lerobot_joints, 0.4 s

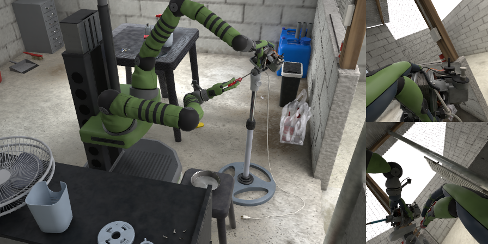R joints 13 83 51 122 -28 -105 2, 591 139 864, 67 72 20, 63 -69 37, 9, tips 8 35 146, 22 49 140, 4 69 144. L joints -34 35 -21 89 -81 68 113, 744 260 939, 29 38 -88, -45 -76 -47, 83, tips 14 8 143, 23 -95 143, 5 -86 143. Torso joints 248. Camera 788 -1491 1712, -23 79 -56, 96 26 -3
{"right_j1.pos": 12.5, "right_j2.pos": 83.1, "right_j3.pos": 51.2, "right_j4.pos": 122.1, "right_j5.pos": -28.2, "right_j6.pos": -104.8, "right_j7.pos": 2.3, "right_grip.pos": 7, "right_thumb_x.pos": 7.5, "right_thumb_y.pos": 35.0, "right_thumb_z.pos": 146.3, "right_index_x.pos": 22.1, "right_index_y.pos": 48.8, "right_index_z.pos": 140.1, "right_middle_x.pos": 3.6, "right_middle_y.pos": 68.8, "right_middle_z.pos": 143.9, "left_j1.pos": -33.9, "left_j2.pos": 34.7, "left_j3.pos": -20.8, "left_j4.pos": 88.6, "left_j5.pos": -80.9, "left_j6.pos": 67.9, "left_j7.pos": 112.5, "left_grip.pos": 70, "left_thumb_x.pos": 14.3, "left_thumb_y.pos": 7.6, "left_thumb_z.pos": 143.3, "left_index_x.pos": 23.1, "left_index_y.pos": -94.6, "left_index_z.pos": 143.1, "left_middle_x.pos": 5.3, "left_middle_y.pos": -86.0, "left_middle_z.pos": 142.9, "t1.pos": 248.1}

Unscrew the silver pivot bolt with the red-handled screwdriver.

{"right_j1.pos": 10.5, "right_j2.pos": 83.9, "right_j3.pos": 50.6, "right_j4.pos": 120.5, "right_j5.pos": -28.2, "right_j6.pos": -107.8, "right_j7.pos": -0.4, "right_grip.pos": 0, "right_thumb_x.pos": 11.3, "right_thumb_y.pos": 60.0, "right_thumb_z.pos": 142.5, "right_index_x.pos": 22.1, "right_index_y.pos": 47.6, "right_index_z.pos": 140.0, "right_middle_x.pos": 5.6, "right_middle_y.pos": 42.8, "right_middle_z.pos": 131.9, "left_j1.pos": -34.0, "left_j2.pos": 34.5, "left_j3.pos": -20.6, "left_j4.pos": 88.3, "left_j5.pos": -80.6, "left_j6.pos": 68.2, "left_j7.pos": 112.0, "left_grip.pos": 58, "left_thumb_x.pos": 15.9, "left_thumb_y.pos": -25.9, "left_thumb_z.pos": 144.5, "left_index_x.pos": 21.8, "left_index_y.pos": -81.3, "left_index_z.pos": 145.0, "left_middle_x.pos": 5.9, "left_middle_y.pos": -66.9, "left_middle_z.pos": 136.9, "t1.pos": 248.5}
